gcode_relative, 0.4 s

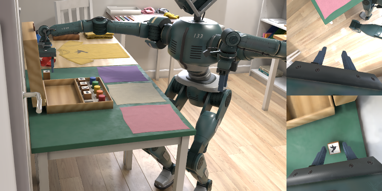R 484 -632 807, 21 25 -95, 77 -64 0, 54. L 368 315 955, 0 0 -100, -98 -17 0, 50. Base. Camera 1737 826 1525, -76 -50 -41, -57 82 6

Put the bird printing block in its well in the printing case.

T1 G91 G1 X0.9 Y-0.3 Z-12.9
